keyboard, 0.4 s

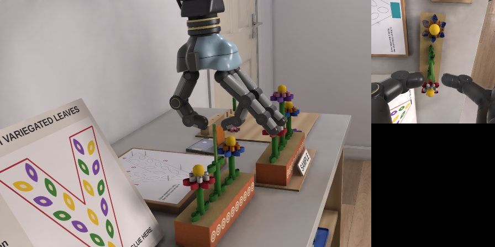R 38 252 793, 5 100 -2, 90 -6 -44, 27, tips 0 -26 158, 30 119 162, 0 24 160, -30 121 160. Camera 442, -2 29 96, 100 7 0

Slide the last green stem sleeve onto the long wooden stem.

> a6 r1 w77 e3 ring 0 1 -1
